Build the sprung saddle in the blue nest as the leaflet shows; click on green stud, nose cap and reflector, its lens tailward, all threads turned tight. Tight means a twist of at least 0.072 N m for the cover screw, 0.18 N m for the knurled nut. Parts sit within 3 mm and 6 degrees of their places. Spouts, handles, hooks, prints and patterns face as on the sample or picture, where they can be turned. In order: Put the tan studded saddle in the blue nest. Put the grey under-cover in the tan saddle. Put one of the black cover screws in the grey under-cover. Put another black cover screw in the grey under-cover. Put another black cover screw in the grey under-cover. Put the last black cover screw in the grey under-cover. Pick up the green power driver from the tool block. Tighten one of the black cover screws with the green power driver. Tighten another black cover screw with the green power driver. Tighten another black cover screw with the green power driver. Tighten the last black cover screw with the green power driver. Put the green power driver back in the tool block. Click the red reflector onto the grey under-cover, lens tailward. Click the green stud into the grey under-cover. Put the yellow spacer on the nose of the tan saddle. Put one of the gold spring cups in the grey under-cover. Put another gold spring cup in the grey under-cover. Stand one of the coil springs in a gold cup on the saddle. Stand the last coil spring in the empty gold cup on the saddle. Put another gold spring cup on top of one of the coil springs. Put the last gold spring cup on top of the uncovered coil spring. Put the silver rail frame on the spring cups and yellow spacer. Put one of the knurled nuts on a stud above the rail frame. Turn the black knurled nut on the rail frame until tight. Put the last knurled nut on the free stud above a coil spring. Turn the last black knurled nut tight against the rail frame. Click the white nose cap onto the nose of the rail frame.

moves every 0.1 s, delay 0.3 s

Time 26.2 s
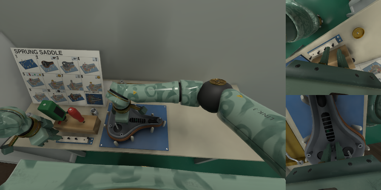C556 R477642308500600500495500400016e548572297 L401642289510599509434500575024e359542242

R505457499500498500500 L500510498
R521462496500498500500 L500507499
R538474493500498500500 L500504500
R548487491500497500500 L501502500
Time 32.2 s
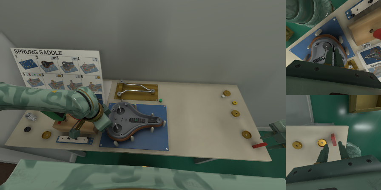C556 R630641280500600500518500402032e636540224 L459631299510599509434500575007e383560288

L500508500
L500507500
L500505499
L500503499
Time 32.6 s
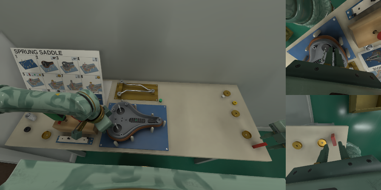C556 R630641280500600500517500402032e636540224 L459635299510599509434500575007e384562287

hold
hold
L500500500
hold
hold
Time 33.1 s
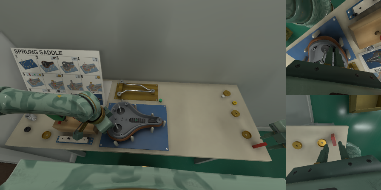C556 R630641280500600500517500402032e636540224 L459636299510599509434500575007e384563287

hold
L500500500500500500509
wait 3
L500497500
L499491499500499500500
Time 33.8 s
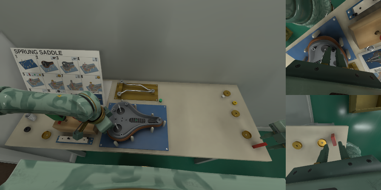C556 R630641280500600500517500402032e636540224 L459636299510599509434500575016e384563287

L495487495500495500504
L485489484499489501500
L474495475499485501500
L464503471499484501500
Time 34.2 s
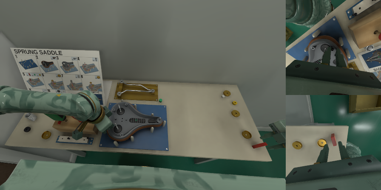C556 R630641280500600500517500402032e636540224 L459634299510599509434500575016e384562287

L458508475499484501500
L458508484498483501500
L459507493498483501500
L457508499499482501500
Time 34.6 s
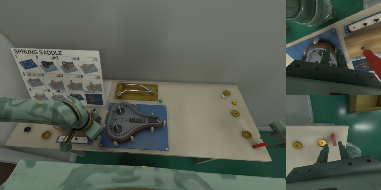C556 R630641280500600500517500402032e636540224 L448632290507599510420500560020e375559278

L454508502499482501500
L452508503498482501500
L456508503498484501500
L468509503499487500500
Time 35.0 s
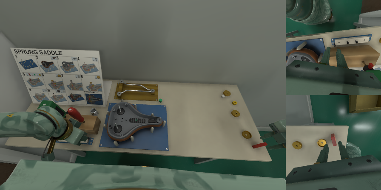C556 R630641280500600500517500402032e636540224 L430636286503600509407500538020e365552261

L480509502500490500500
L490508501500494501500
L496507500500496501500
L499505500
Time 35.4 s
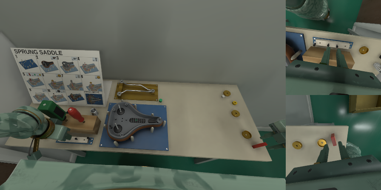C556 R630641281500600500517500402032e636540224 L412639287501600507401500514020e361545251

L500503500500499500500
hold
hold
hold
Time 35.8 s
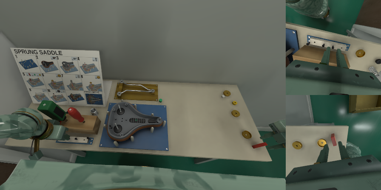C556 R630641280500600500517500402032e636540224 L409643287499600507400499507020e361545251

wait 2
L501506501
L502511502499499500500
L501512501
L500510500
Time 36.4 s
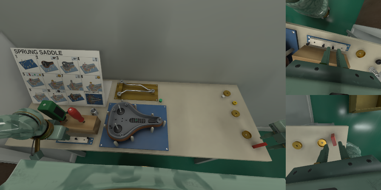C556 R630641281500600500517500402032e636540224 L409643287499600507400499507020e361545251

L500507500
L500504500
hold
hold
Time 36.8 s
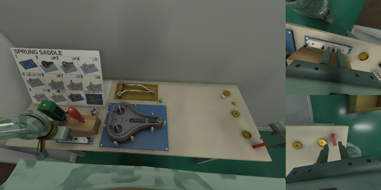C556 R630641280500600500517500402032e636540224 L410648288499600506400499506020e362548254

L500500499500500499486
hold
hold
hold
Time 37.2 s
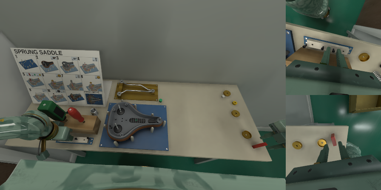C556 R630641280500600500517500402032e636540224 L410649288500600506400499506019e362549254

L500498500500500501497
L499492500500500501504
L501485500500501500500
L506474499500505500500
L514466498500508500500
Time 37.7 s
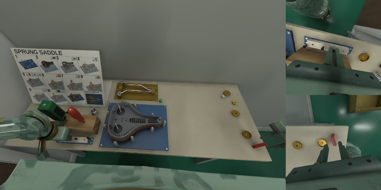C556 R630641280500600500517500402032e636540224 L410648288500600506400499506008e362549254

L528473496500510500500
L542484495500511500500
L549491495500510500500e514521537
L550492496500510500500
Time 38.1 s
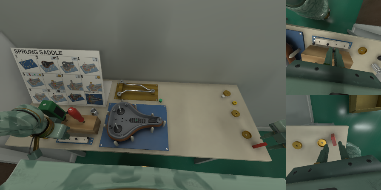C556 R630641281500600500517500402032e636540224 L414637287500600507401499514008e361545251

L548492503500510500500
L548492510499511499500
L543492521499512499500
L535491531500512500500
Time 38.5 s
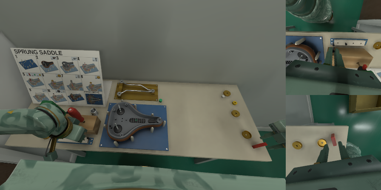C556 R630641280500600500517500402032e636540224 L435633286501600507404499529008e366553264

L527491539501511500500
L521492544501510499500
L517493545500509499500
L514493542500508500500
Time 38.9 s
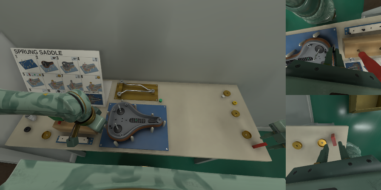C556 R630641280500600500517500402032e636540224 L452629296502600505411499546008e379559283

L511496534501507500500
L508500525501506499500
L504504514501504499500
L501507506501503500500
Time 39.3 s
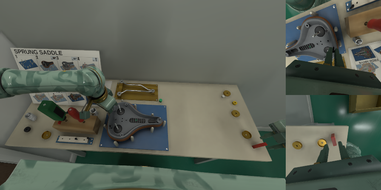C556 R630641280500600500517500402032e636540224 L459626315503600505418500557008e388558293

L500506502
L500504500500501500500
L500502499500501500500
hold
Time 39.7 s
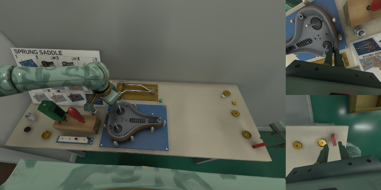C556 R630641280500600500517500402032e636540224 L461629321504600505421500562008e392559295

hold
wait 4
L499503498499499499500
L498508497497499499500
L498510498
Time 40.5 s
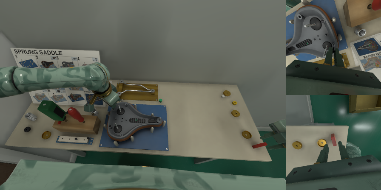C556 R630641280500600500517500402032e636540224 L461629321504600505422500563008e392559295

L499510500
L500510500
L500510500
L500507500
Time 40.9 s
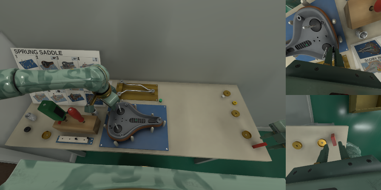C556 R630641280500600500517500402032e636540224 L460632320505600502422502562008e392561295

L500504500
hold
hold
hold
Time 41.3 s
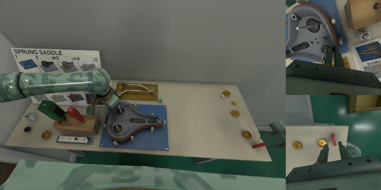C556 R630641280500600500517500402032e636540224 L460636320504600502422502562008e392563294

hold
L500500500500500500510
L500500500500500500508
L500498499
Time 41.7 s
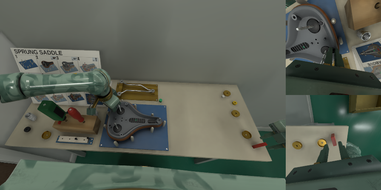C556 R630641280500600500517500402032e636540224 L460637320504600502422502562008e392563294

L500492499500499500500
L499486497500498500504
L494486483500497500500
L489490467500495500500
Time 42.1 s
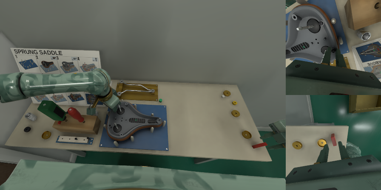C556 R630641280500600500517500402032e636540224 L460636320504600502421502562016e392563294

L487497456500493500500
L485502451500493500500
L483504451500493501500
L480504453500493501500
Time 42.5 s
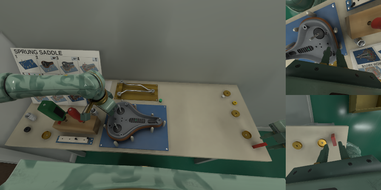C556 R630641280500600500517500402032e636540224 L457631311504600503418502557020e388560292

L474504458500493500500
L466505466500493500500
L458505480500493501500
L453504496501495501500
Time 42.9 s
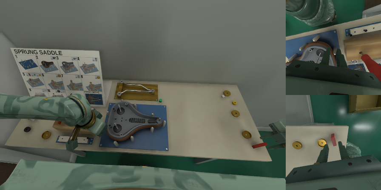C556 R630641280500600500517500402032e636540224 L449633290504600505412501548020e379561282

L452505507501495500500
L456507512500495500500
L468512510500496501500
L481515506500497501500
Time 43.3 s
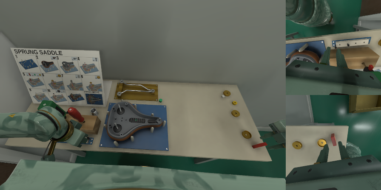C556 R630641281500600500517500402032e636540224 L431635284503600506408500540020e366554264

L491514503500497500500
L497510501
L500506500501499500500
L501503500
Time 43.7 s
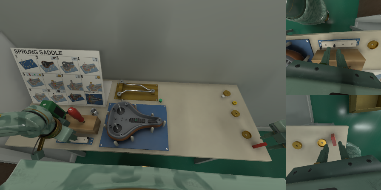C556 R630641280500600500517500402032e636540224 L418640287502600506406500534020e362549255

L500502500
hold
hold
hold
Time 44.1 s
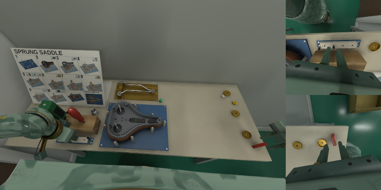C556 R630641281500600500517500402032e636540224 L418643287502600507405500533020e363550256

hold
L500505500499499501500
L500511500
L500512500
L500510499
L500506500
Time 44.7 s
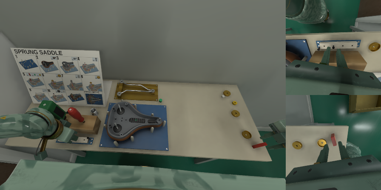C556 R630641281500600500517500402032e636540224 L418644287501600506405499532020e363550257

L500503500
L500502500
hold
hold
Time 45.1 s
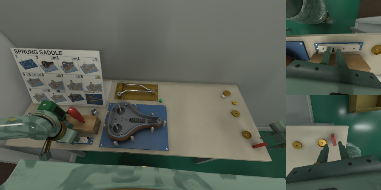C556 R630641281500600500517500402032e636540224 L418648287501600506405499532020e364553258

L499499500500500500487
hold
hold
hold
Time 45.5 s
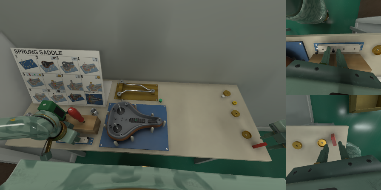C556 R630641280500600500517500402032e636540224 L418649287501600506405499532020e364553258

L500499500
L500492500500500500497
L502484499
L512477497500504500500
L525474494500508500500e501497509
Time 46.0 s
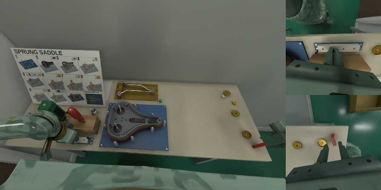C556 R630641280500600500517500402032e636540224 L418649287501600506405499532008e364553258

L537477493500509500500
L545483492500510500500
L549487493500510500500
L550487496500510500500
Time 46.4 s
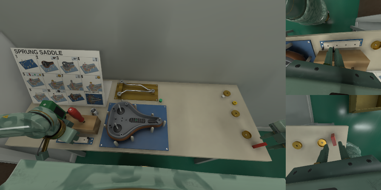C556 R630641281500600500517500402032e636540224 L423640286501600506407499537008e364551259

L549487500499510500500
L549487504499510499500e541513547
L548487508500510499500
L545488510500510500500
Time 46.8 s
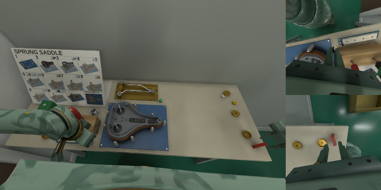C556 R630641281500600500517500402032e636540224 L444633284502600506414499551008e373560274

L537491509500508500500
L528496507500506500500
L516502504500504499500
L507505502500503499500
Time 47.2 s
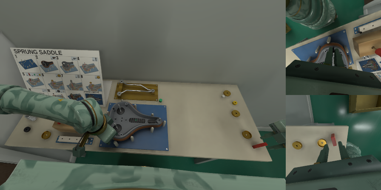C556 R630640280500600500517500402032e636540224 L465628287503600505422499563008e392564293

L502506500500502499500
L501504500
L500502500
hold
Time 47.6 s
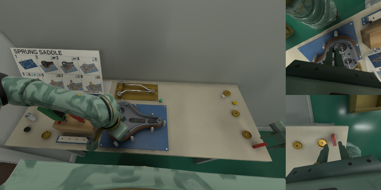C556 R630640280500600500517500402032e636540224 L473628289504600505427499568008e400565298

hold
hold
hold
hold
hold
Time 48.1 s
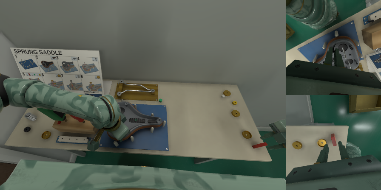C556 R630640280500600500517500402032e636540224 L473629289504600505427500569008e400566298

L499503500501502501500
L498506500501504501500
L498508500
L499509500
L500510500
L500509500
L500506499
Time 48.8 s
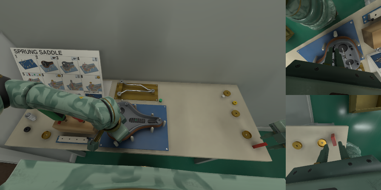C556 R630640280500600500517500402032e636540224 L473631290503600505430499571008e400567297

L499504499
hold
hold
L500500500500499500508
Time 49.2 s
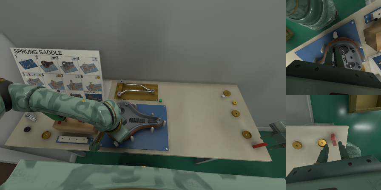C556 R630640280500600500517500402032e636540224 L473635290503600505430499571008e400569296

hold
L500500500500500500500
hold
L500498500
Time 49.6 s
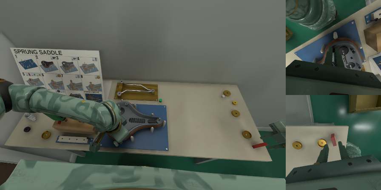C556 R630641280500600500517500402032e636540224 L473636290504600505429499571013e400570296

L500491500500499500500
L499482500500497499504
L499467500501492499500
L496458501502486499500
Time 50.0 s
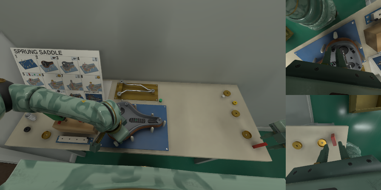C556 R630640280500600500517500402032e636540224 L473635290503600505429499571016e400570296

L486467506503483498500
L474483510503483498500
L463502509503484498500
L456517506503486498500
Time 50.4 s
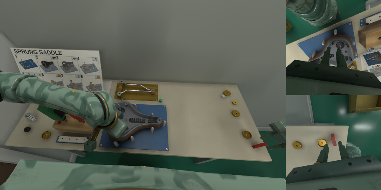C556 R630641280500600500517500402032e636540224 L471621290505600509420499560020e399562299

L453523499503485499500
L452524494503484499500
L454525490503484499500
L457525489504485499500
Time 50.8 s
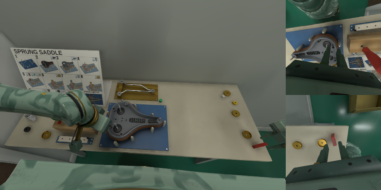C556 R630640280500600500517500402032e636540224 L455624293505599514408499539020e383558287

L469525492503488500500
L481523495502490500500
L491518498502493500500
L497512499501495500500
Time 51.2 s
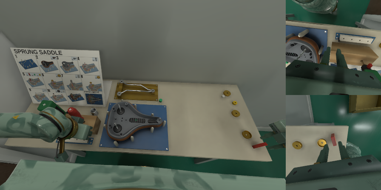C556 R630640280500600500517500402032e636540224 L435634289503598520401499517020e368556267

L500507500
L500504501500498500500
L500502500
hold
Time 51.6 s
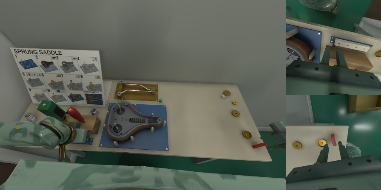C556 R630640280500600500517500402032e636540224 L432642288501598522400499507020e367558263

hold
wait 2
L500506500
L500512500501501500500
L500512500
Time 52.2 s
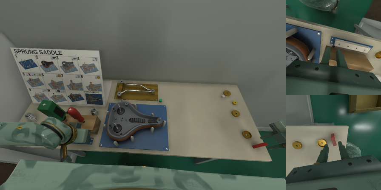C556 R630640280500600500517500402032e636540224 L432642288500598522400499506020e367558263

L501510500
L500507500
L500504500
hold
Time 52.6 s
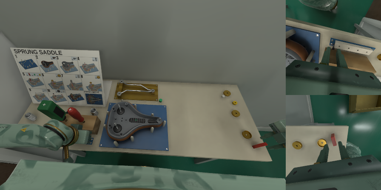C556 R630640280500600500517500402032e636540224 L432646288501597523400499507020e368560263

hold
L500500500500500500487
hold
hold
